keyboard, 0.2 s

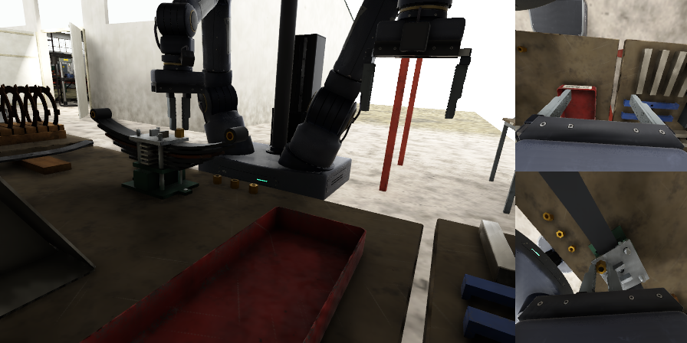R -179 104 726, 0 100 0, -85 0 -52, 18. L 231 24 489, 0 100 0, 85 0 -53, 110. Base. Camera 258, 1 28 96, 100 -5 0

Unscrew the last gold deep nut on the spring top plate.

R> q10 x6
